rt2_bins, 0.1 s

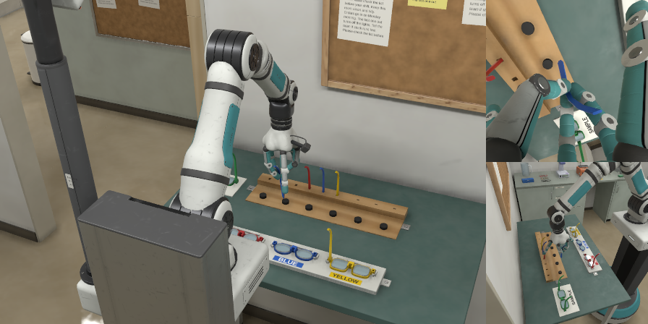R 573 45 128, -13 -2 -99, -22 97 1, 0, tips 0 -5 144, 94 -31 144, 5 6 147, -6 8 147, -100 -32 140. Base. Camera -775 -559 1146, 74 40 -55, 44 -89 -5

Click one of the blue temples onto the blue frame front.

0 108 125 128 132 127 128 231 128 128 128 128 128 128 129 128 128 128 127 127 128 128 128 128 128 128
